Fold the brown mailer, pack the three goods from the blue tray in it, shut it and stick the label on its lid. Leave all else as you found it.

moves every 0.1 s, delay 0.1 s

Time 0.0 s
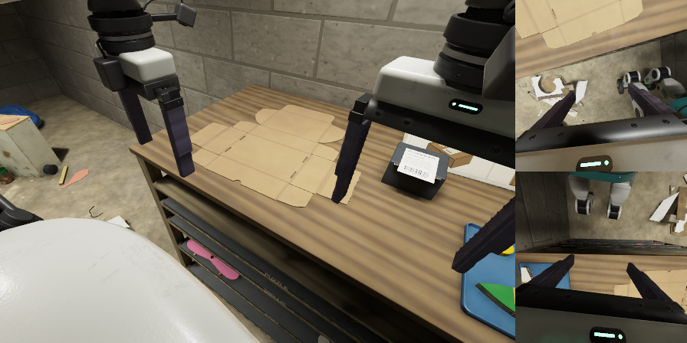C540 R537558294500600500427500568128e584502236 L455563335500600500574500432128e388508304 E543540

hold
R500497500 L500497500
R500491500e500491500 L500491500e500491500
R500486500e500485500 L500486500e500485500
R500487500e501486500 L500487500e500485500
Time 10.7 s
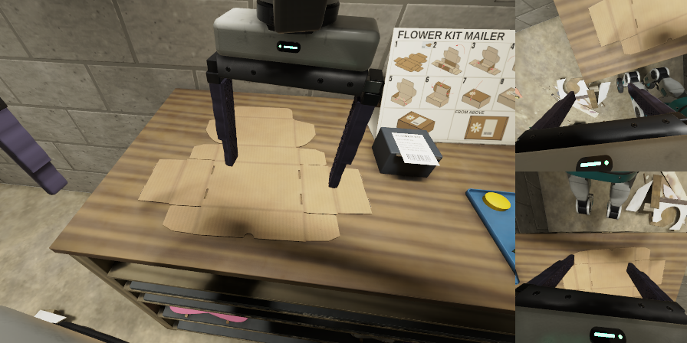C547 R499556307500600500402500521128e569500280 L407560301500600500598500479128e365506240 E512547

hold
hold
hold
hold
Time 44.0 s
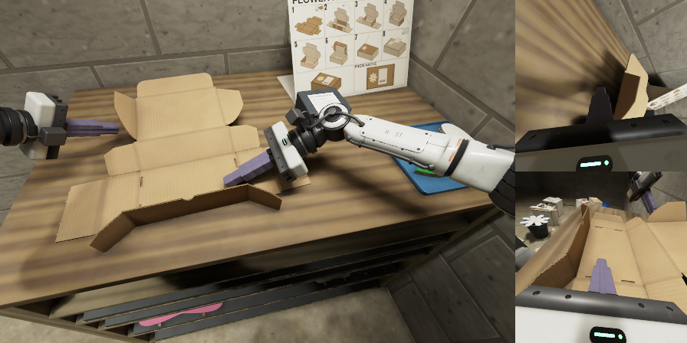C550 R478607333415548480476498597000e589561296 L404599371543558569545420539000e365537255 E497550

L513516509498498490500
hold
hold
hold
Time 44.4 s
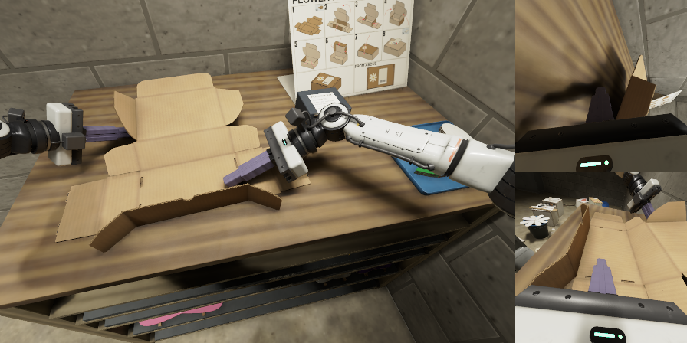C550 R478607333415548480476498597000e589561296 L409605375550553569531415543000e368544259 E497550

hold
L500503502
L509503502499500500500e501503501
L526502501497501499500e503501505
L533496501495502499500e505493511
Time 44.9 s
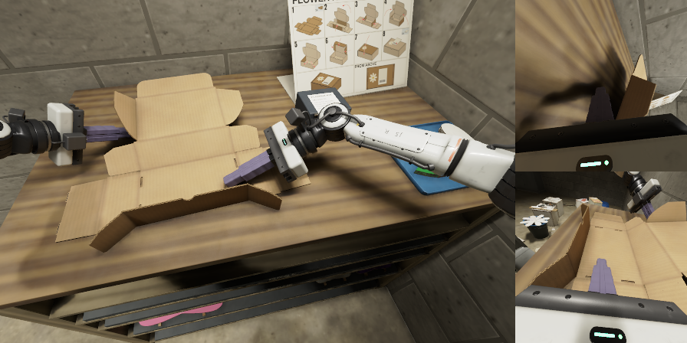C550 R478607333415548480476498597000e589561296 L411605375550553569531415543000e368545259 E497550

L528486501494504499500
L520476496493507498500
L514468487491510497500
L511466478490512497500
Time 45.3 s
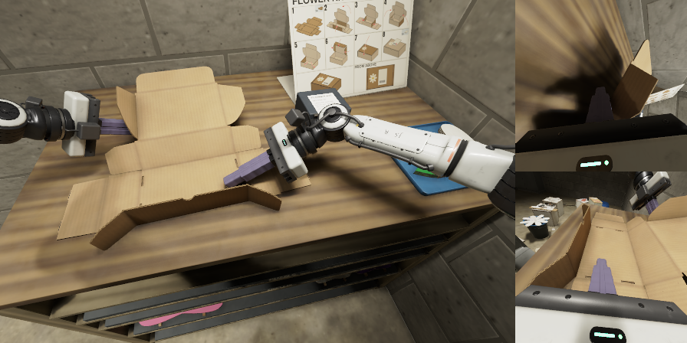C550 R478608333415548480476498597000e589562296 L422600374555557561532418548000e370540263 E497550

L511470469490512498500
R505527497 L512478464490512498500
L512488462490512500500e497489492
L512500462489511503500e498490496
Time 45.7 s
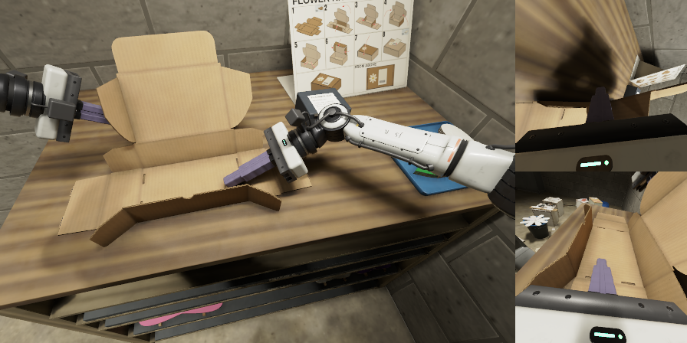C550 R478608333415548480476498597000e589562296 L427587361565563542539425554000e368535260 E497550

L512511464488510505500e500493499
L511522466489508506500
L509531468492505507500
R504527497 L507533472496503506500
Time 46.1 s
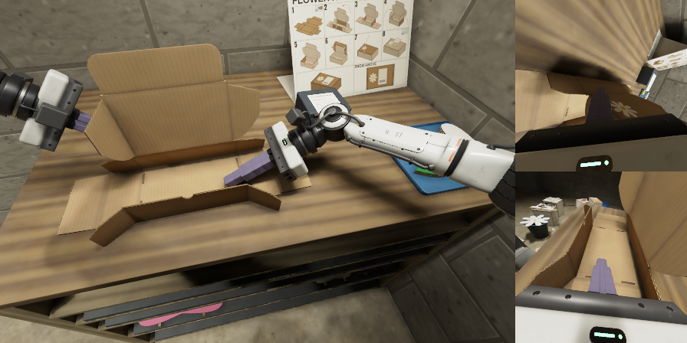C550 R478607333415548480476498597000e589561296 L432590344565573522551437558000e367531259 E497550

L505531477497501504500
L505530481497501503500
L505535482
L505533485
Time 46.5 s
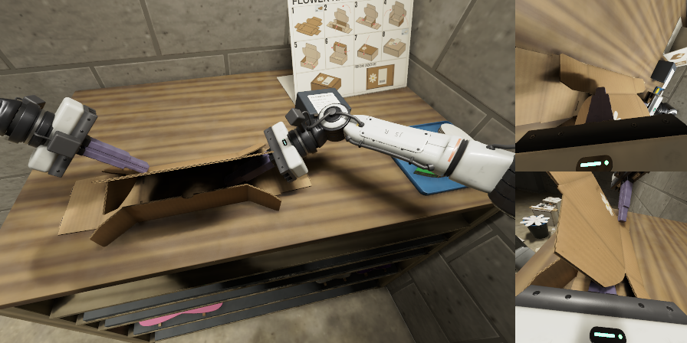C550 R478607333415548480476498597000e589562296 L434599336560577520556441559000e365533255 E497550

L504531487
hold
hold
L503519492
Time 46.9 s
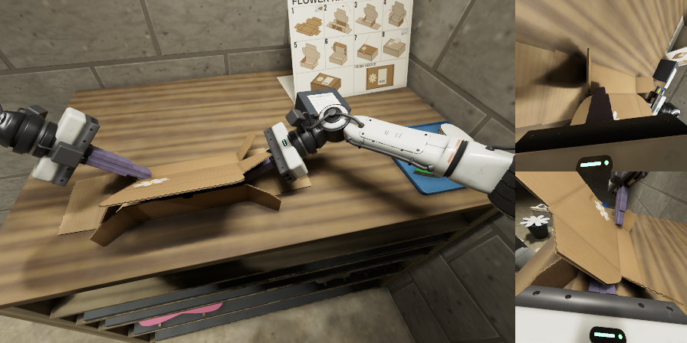C550 R478607333415548480476498597000e589562296 L434603334561577520555441559000e364534254 E497550

hold
hold
hold
L500502507501501500500
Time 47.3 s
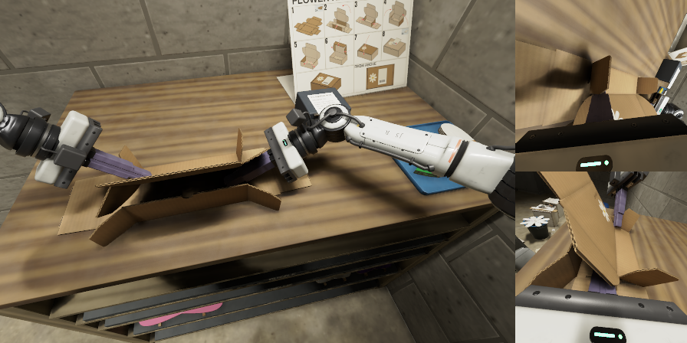C550 R478607333414548480476498597000e589562296 L435603334560577520556441559000e365534254 E497550

L498489523506500498500e502496503
L494485540511497495500
L490489547513495495500
L484496546513493497500
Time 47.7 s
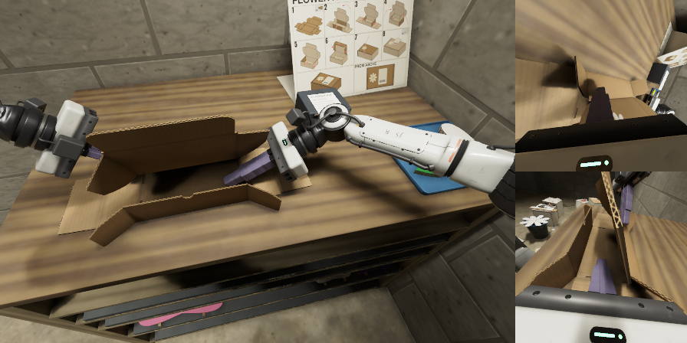C550 R478607333415548480476498597000e589562296 L434599340562574526554436555000e365534255 E497550

L479501545513492499500
L473505539513491502500
L467509530511491505500
L462514515508492507500e495499489
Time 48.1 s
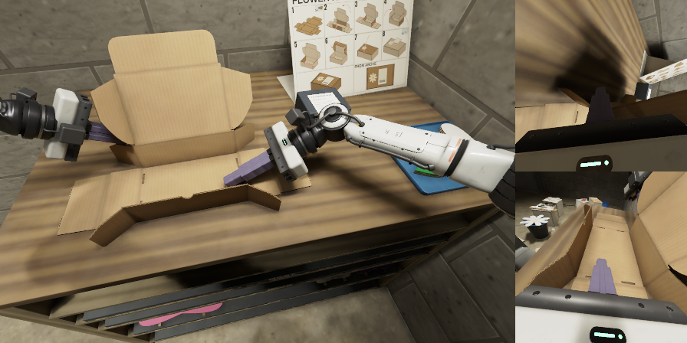C550 R478607333415548480476498597000e589561296 L425598360560564548546424545000e366538257 E497550

L464516500506494506500
L477514481
L491511466501499500500
L500507459500501496500
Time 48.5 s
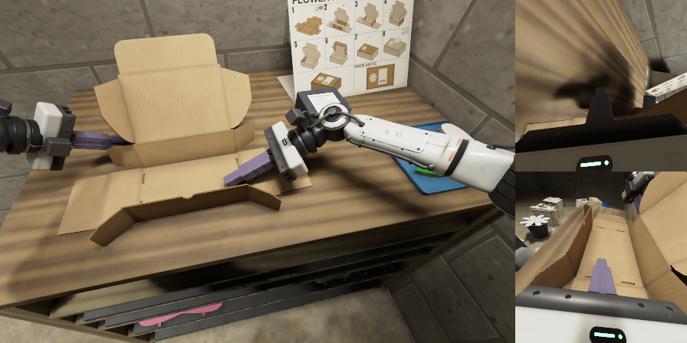C550 R478607333415548480476498597000e589561296 L411603359550564559548423542000e363538250 E497550

L507505457499502493500
L519503462498504491500
L532502471498505489500
L540502487498504490500
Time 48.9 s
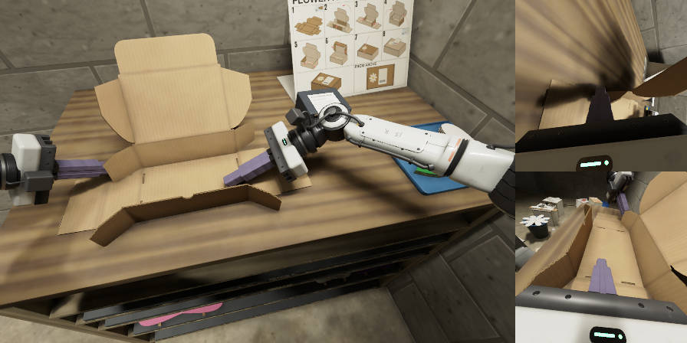C550 R478607333415548480476498597000e589562296 L415605341557559557542419541000e360539235 E497550

L543502503499503493500
L537501519e506503531
L527502526
L514501519
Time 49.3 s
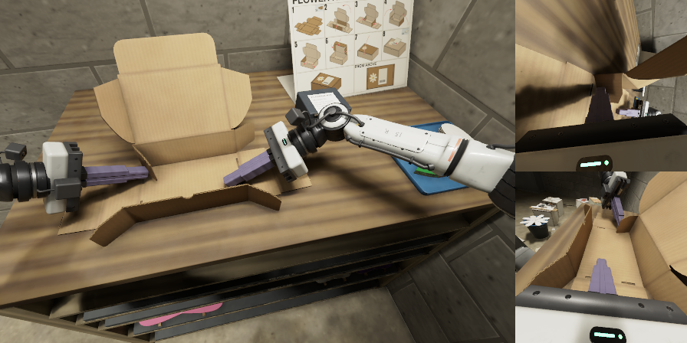C550 R478607333415548480476498597000e589562296 L432605340565553554535416541000e361540241 E497550

L504502507
hold
hold
hold
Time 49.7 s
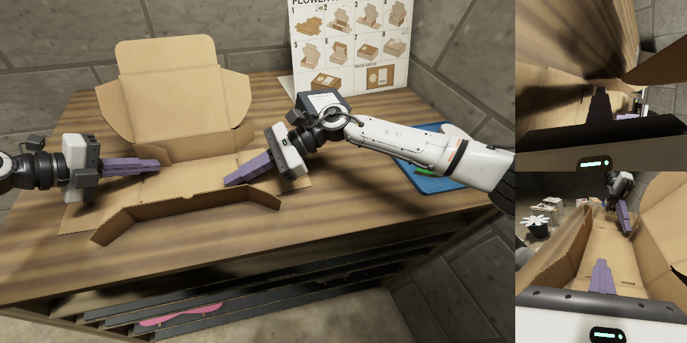C550 R478607333415548480476498597000e589562296 L436605345566553554535416540000e362541246 E497550

hold
L499501502
L498501502
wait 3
L487493486497501504500
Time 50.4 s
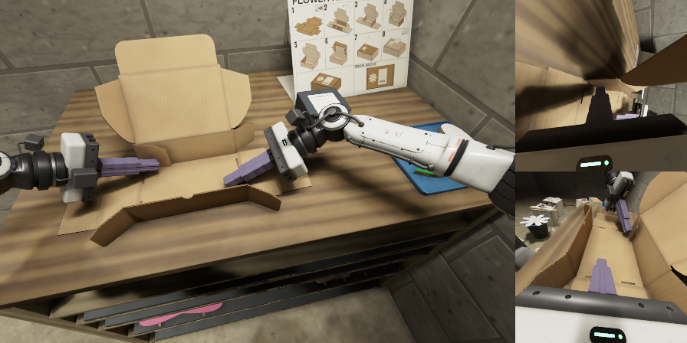C550 R478607333415548480476498597000e589562296 L436605345566553554535416540000e362541246 E497550

L475484471495503509500
L474477468493505511500
L478475470490507512500
L485477468489507513500
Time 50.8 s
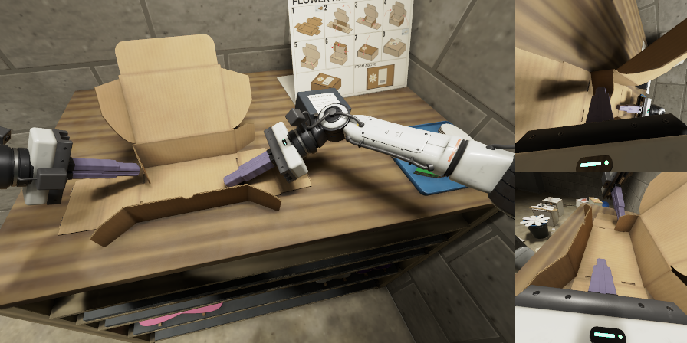C550 R478607333415548480476498597000e589562296 L427598335561563548546422544000e360536235 E497550

L493480464489507513500
L499484460488506513500
L504489458488506513500
L510495456488505513500
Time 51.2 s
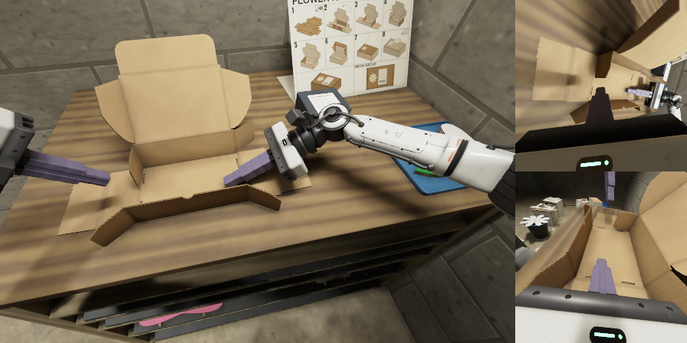C550 R478607333415548480476498597000e589562296 L424588318551580531563440549000e359534229 E497550

L515501456488505512500
L516510461488504512500
L514520469489504511500
L509533483491503508500
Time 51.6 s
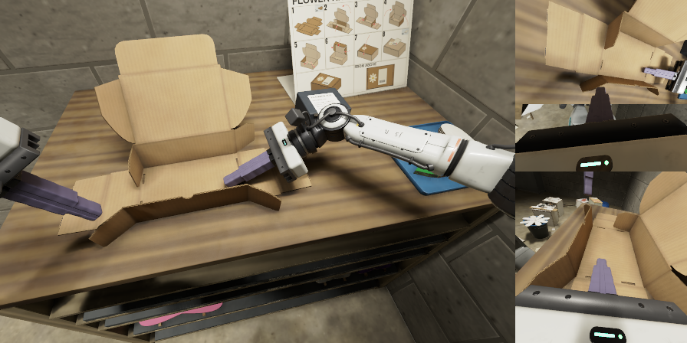C550 R478607333415548480476498597000e589562296 L429588299536592514576462553000e359533231 E497550

L501541497493502507500e504498522
L489535510496502506500e503497517
L479523521499502505500
L479514530500502505500
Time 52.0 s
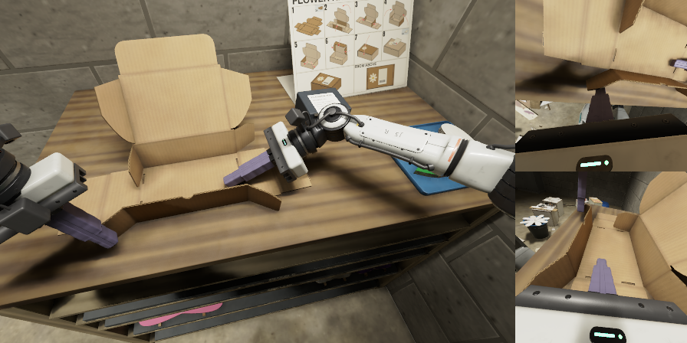C550 R478607333415548480476498597000e589562296 L429602296525597504581477553000e360531240 E497550

L485507538501502507500
L498506539500504508500
L510507538499505509500
L525504529499505509500
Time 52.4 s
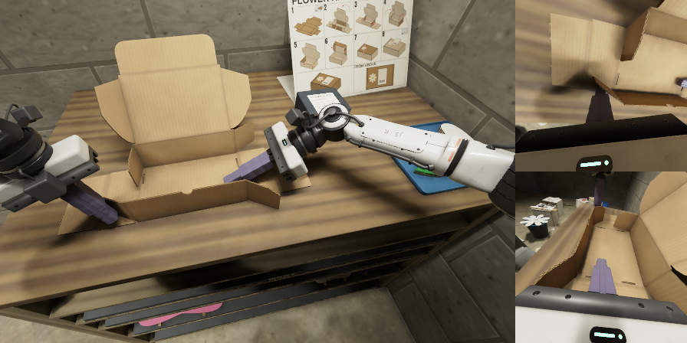C550 R478607333415548480476498597000e589562296 L424605311516599503586485549000e364530253 E497550

L534501519500505509500
L536500506500506507500e527489536
L532501496499505505500
L519501495499503503500
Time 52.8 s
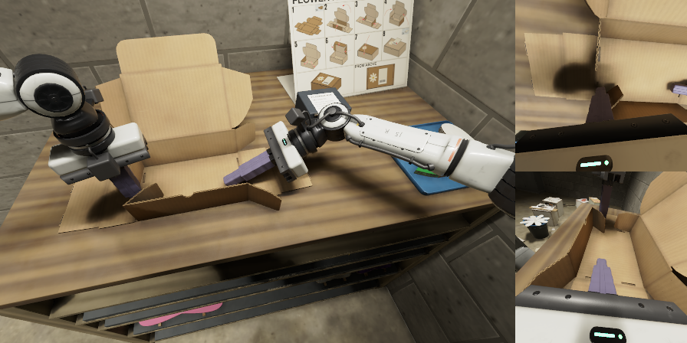C550 R478607333415548480476498597000e589561296 L436606318503600501591497542000e376526272 E497550

L503500500
L480493505500503500500
L462487507500505499500
L453489503499506499500
